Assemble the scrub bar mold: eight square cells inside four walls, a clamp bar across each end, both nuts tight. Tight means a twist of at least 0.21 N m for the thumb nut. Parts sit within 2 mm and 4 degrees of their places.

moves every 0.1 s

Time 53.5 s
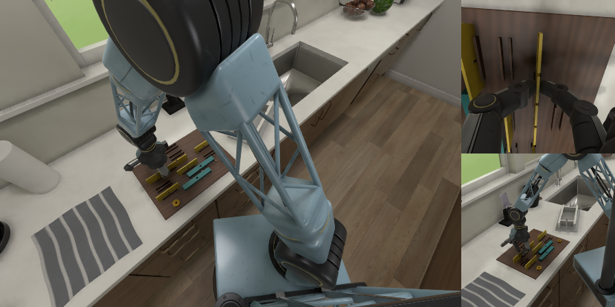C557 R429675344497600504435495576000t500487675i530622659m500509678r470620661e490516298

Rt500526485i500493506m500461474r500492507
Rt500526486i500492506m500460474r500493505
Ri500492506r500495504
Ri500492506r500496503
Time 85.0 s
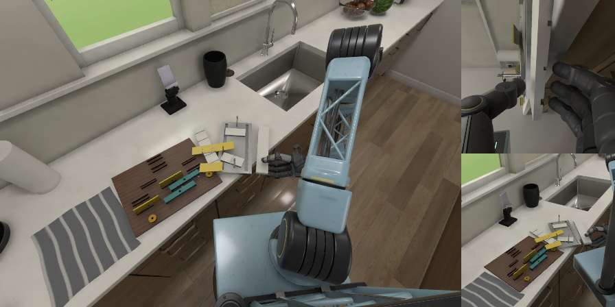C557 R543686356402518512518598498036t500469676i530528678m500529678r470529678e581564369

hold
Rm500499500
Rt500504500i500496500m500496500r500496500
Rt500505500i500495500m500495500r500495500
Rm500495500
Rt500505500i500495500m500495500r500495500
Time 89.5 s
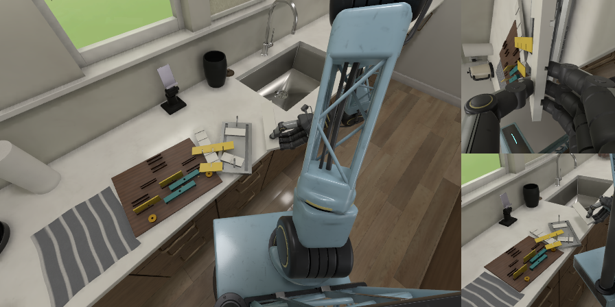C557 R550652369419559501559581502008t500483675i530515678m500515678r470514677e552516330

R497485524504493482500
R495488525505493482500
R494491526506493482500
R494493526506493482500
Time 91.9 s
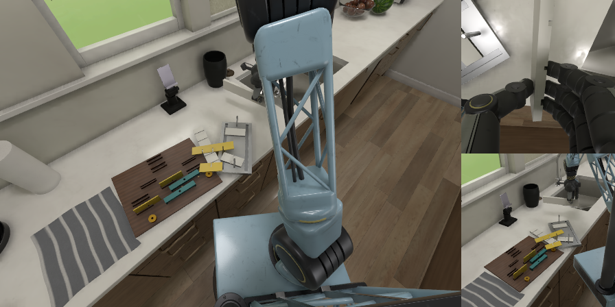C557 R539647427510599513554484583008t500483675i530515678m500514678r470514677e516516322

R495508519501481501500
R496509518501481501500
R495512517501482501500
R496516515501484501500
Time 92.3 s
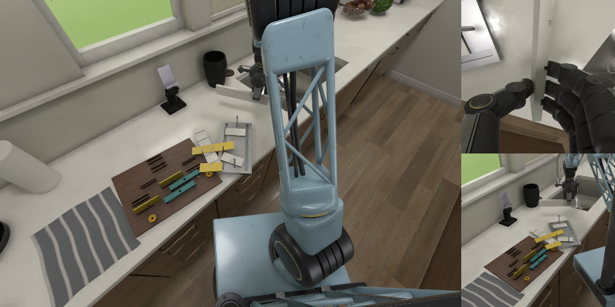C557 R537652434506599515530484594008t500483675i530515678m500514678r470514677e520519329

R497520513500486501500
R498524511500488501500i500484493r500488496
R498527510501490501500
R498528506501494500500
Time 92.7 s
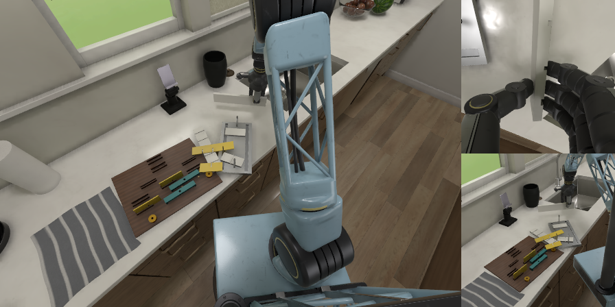C557 R536661439503599516513484598008t500483675i530515678m500514678r470514677e523523336

R499529502
R500523500
R501514500
hold
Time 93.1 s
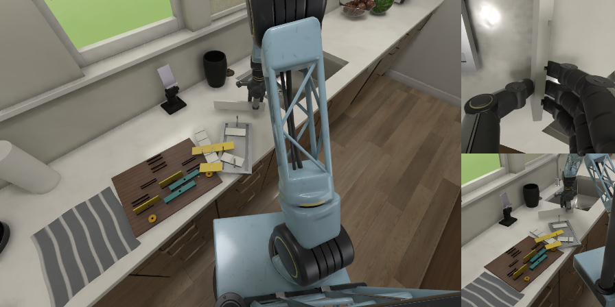C557 R536671440503599516511484598008t500483675i530515678m500514678r470514677e522527341

R500500499
R499500499500500501500
hold
R500499500
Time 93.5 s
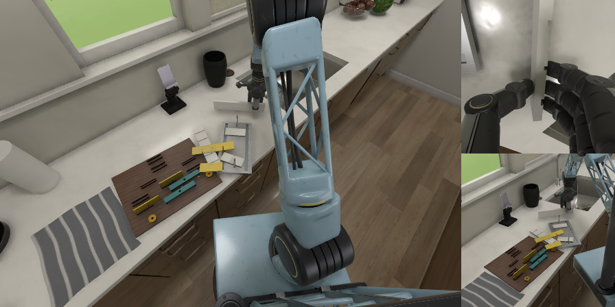C557 R536671440503599516511484598008t500483675i530515678m500514678r470514677e523527342

hold
R500502500
R500504500500500501500
R500506500
R501505500
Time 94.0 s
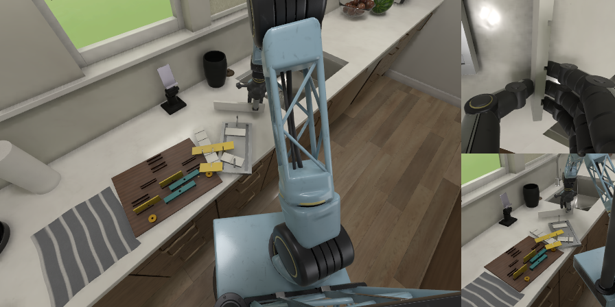C557 R536673440503599516511484598008t500483675i530515678m500514678r470514677e523528342

R500505500
R500505500
R500506500
R500505499
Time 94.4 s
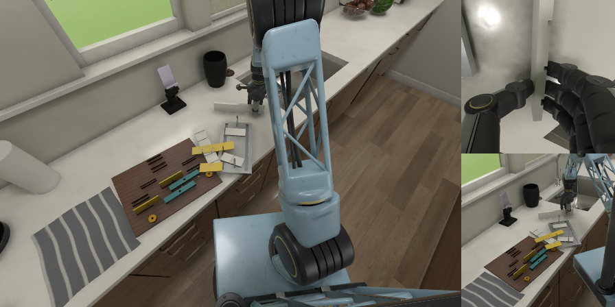C557 R536675440503599516511484598008t500483675i530515678m500514678r470514677e523529344

R500505499
R500505500
R500499500
hold
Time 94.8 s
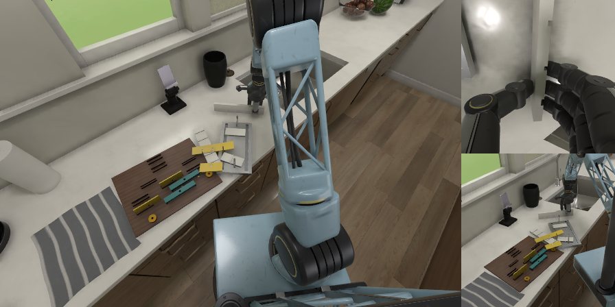C557 R536676440502599516511484598008t500483675i530515678m500514678r470514678e523530344

hold
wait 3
Rt500522490i500486494m500487495r500489496
R500500500500499500500t500510496i500494498m500494498r500495498
Rt500499500i500501500m500501500r500501500
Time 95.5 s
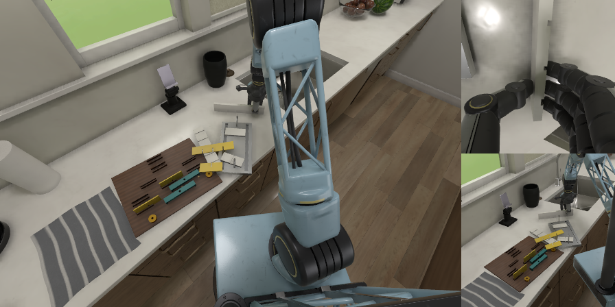C557 R536676440503599516510484598008t500483675i530515678m500515678r470515678e523530344

hold
Ri500501500m500501500r500501500
Rt500500499r500501500
R500500499500501500500t500498500i500502500m500502500r500502500
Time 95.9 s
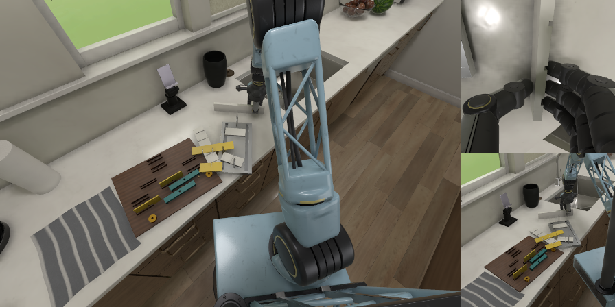C557 R536676440502599516510484598012t500481675i530517678m500517678r470517678e523530344

Rt500494500i500506500m500507500r500507500
R500500500t500492500i500507499m500508499r500506500
Rt500495500i500505500m500505500
Ri500502500
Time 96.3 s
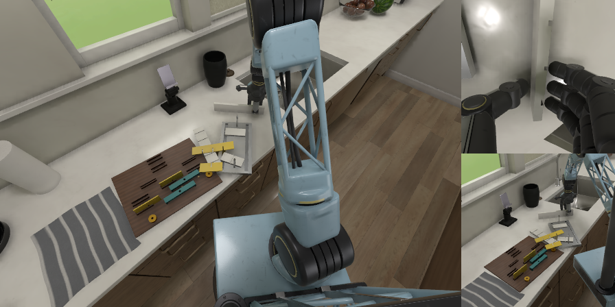C557 R536676440503599516511484598025t500475675i530523678m500523678r470522678e523530344

R499500500
R496500500
R492500501
R487500502
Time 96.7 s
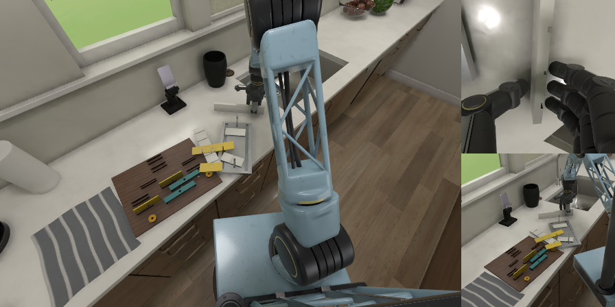C557 R534676440503599516511484598026t500475675i530523678m500524678r470523678e522530344

R484500502
R483500502
R483500501
R483500501500500501500
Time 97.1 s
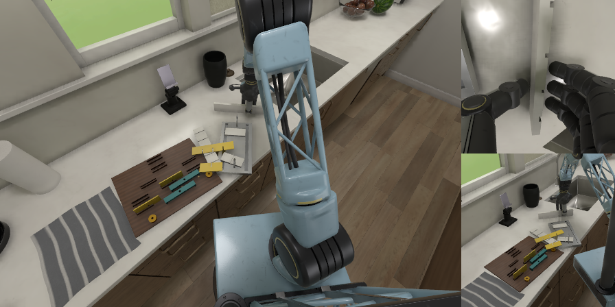C557 R527676441503599516511484598026t500475675i530523678m500524678r470523678e518531344

R482500502
R483500502
R483500502
R483500502500501500500
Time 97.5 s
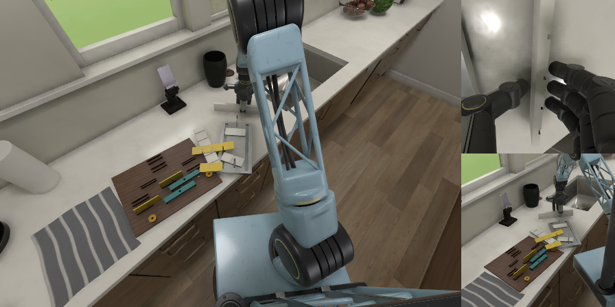C557 R520676442502599516511484598026t500475675i530523678m500524678r470523678e515532344

R485500502
R489500501
R494500501
hold
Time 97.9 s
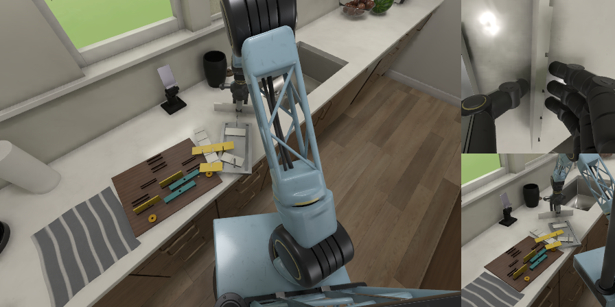C557 R516676443502599516512484598026t500475675i530523678m500524678r470523678e512533344

R500500500
hold
hold
R498498500i500499500m500498500r500498500
R497497501t500504500i500496500m500496500r500497500
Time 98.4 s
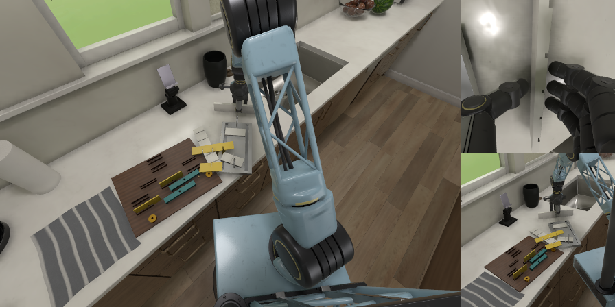C557 R515676442502599516512484598025t500475675i530523678m500523678r470522678e512533343

R497497500t500505498i500497499m500497499r500497499
R499499500t500500501i500499500m500499500r500499500
Rt500501501i500499500m500499500r500499500
Rt500506498i500497499m500496499r500496499
Rt500500501i500500501m500499500r500499500
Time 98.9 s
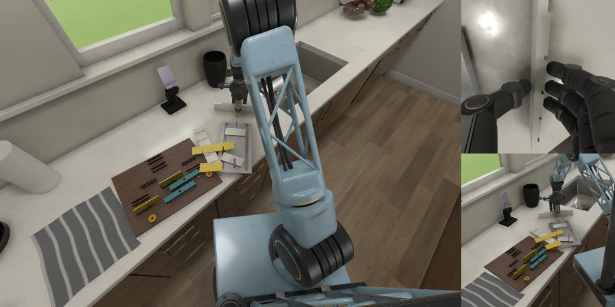C557 R515675443502599516512484598016t500479675i530519677m500519677r470519677e512532343

Rt500502500i500497500m500497500r500497500
Rt500502501i500497501m500497501r500497501
Ri500495500
Rt500504500i500495500m500496500r500496500
Rt500499500i500495500m500495500r500495500
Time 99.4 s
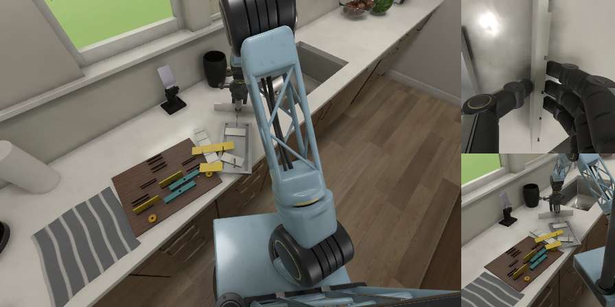C557 R515675443502599516512484598012t500481676i530516678m500516678r470516678e512532343

Rt500501500i500499500m500499500r500499500
Rt500512496i500495498m500495498r500494498
Rt500523489i500490495m500490495r500490495
Rt500529485i500486493m500486493r500486493
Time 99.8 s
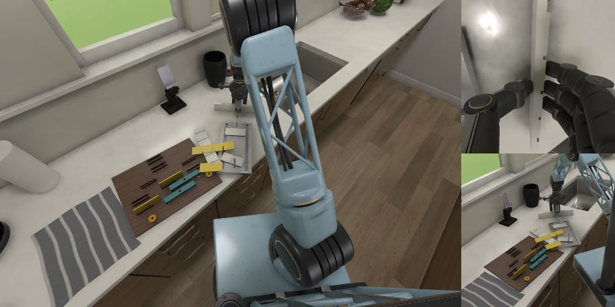C557 R515675442502599516512484598009t500482676i530514678m500514678r470514678e512532343

Ri500486494m500486494
Ri500485494m500486494r500485494
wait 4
R500498500
hold
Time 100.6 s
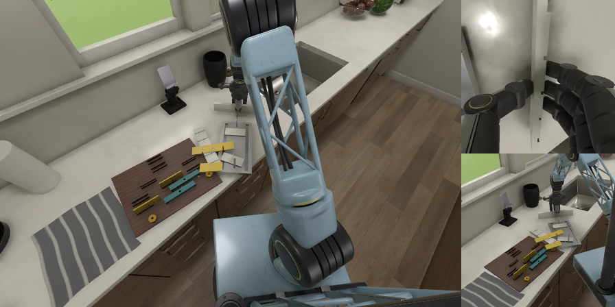C557 R515675443502599516512484598008t500483675i530514677m500514677r470514678e512532343

hold
hold
R501497500
R501492500
R500481500
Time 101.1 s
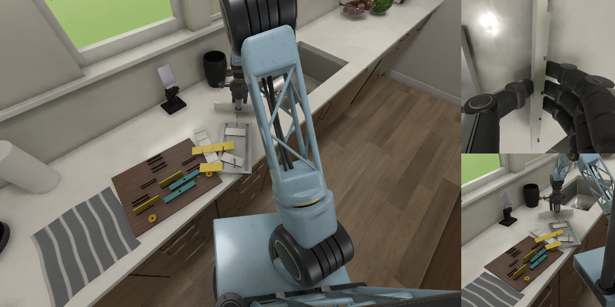C557 R515674442502599516512484598008t500483675i530514677m500514677r470514678e512532343

R500471499
R501463497500498500500
R502461495500495500500
R503463493500493500500
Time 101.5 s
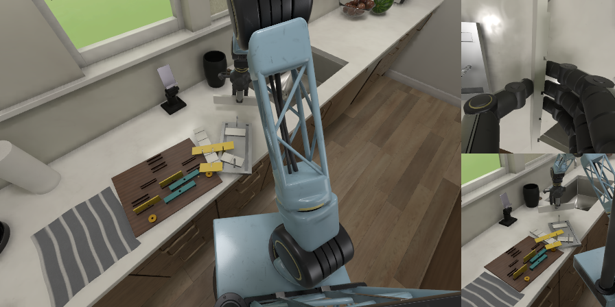C557 R515659441501599516508484598008t500483675i530514677m500514677r470514678e515526336

R504468490500491500500
R505475487499489500500
R506480485499486500500
R508486483499484500500
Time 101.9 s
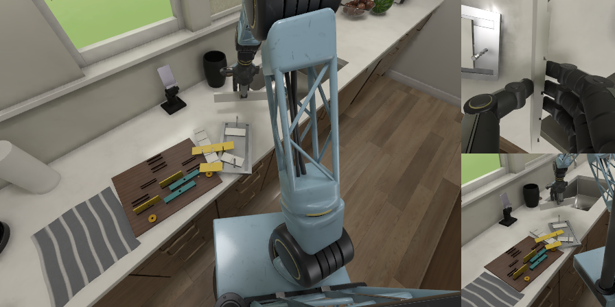C557 R517650436499599516491484598008t500483675i530514677m500514677r470514678e521519329

R507490481500482500500
R508493480500481500500
R508494479499480500500
R509494479499480500500
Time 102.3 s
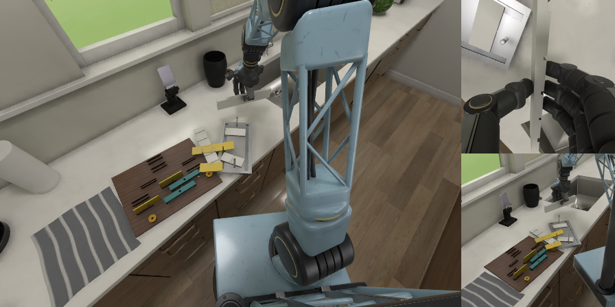C557 R520647428495599514465485592008t500483675i530514677m500514677r470514678e528514323

R509494479499481500500
R509494479500481500500
R508495479500480499500
R508495479500480499500
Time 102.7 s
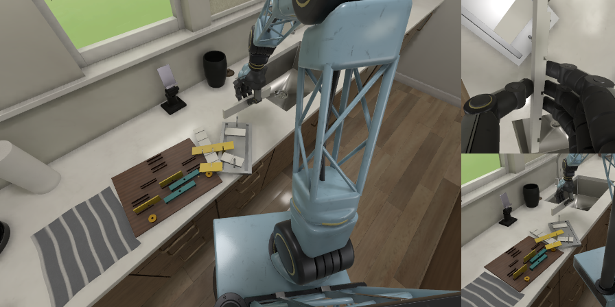C557 R523645419492599512440485579008t500483675i530514677m500514677r470514678e534510317

R506496477499481500500e509492486
R505497474499481500500
R504498473499480500500
R502500471499480500500
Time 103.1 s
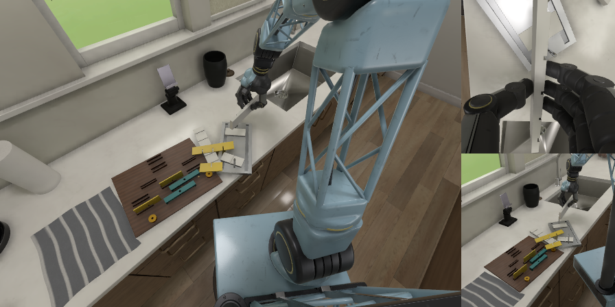C557 R525644408489599509421486559008t500483675i530514677m500514677r470514678e538506311

R501501470500481500500
R499503468500481500500
R498504466500481500500
R498507466499481500500
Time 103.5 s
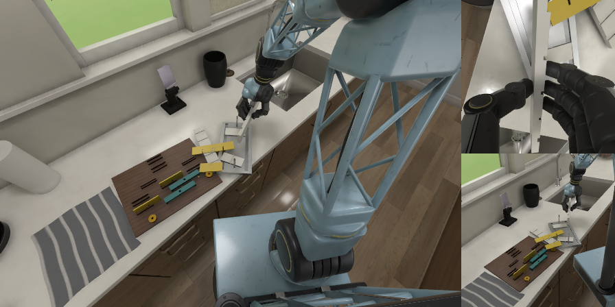C557 R524646395487599506408485536008t500483675i530514677m500514677r470514678e542503304

R497509468499482500500
R497514471499484500500
R497519475500487500500
R498524479500489500500
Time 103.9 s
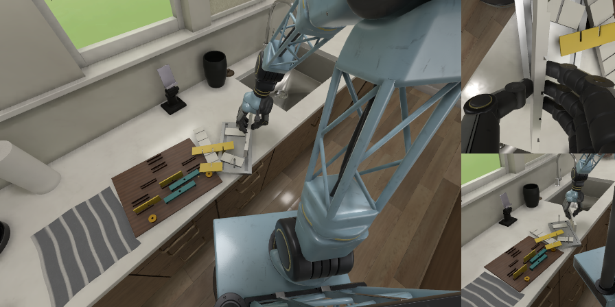C557 R523653384486599503402485515008t500483675i530514677m500514677r470514678e543502300

R498526482500490500500
R499530489499493500500
R500530496
R500523500
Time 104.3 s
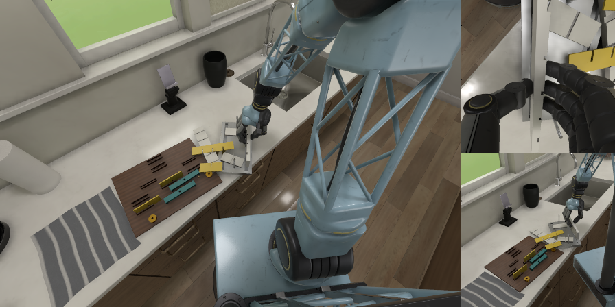C557 R522665380486599501401486507008t500483675i530514677m500514677r470514678e543505307

R500512500
R500503499
hold
hold
hold
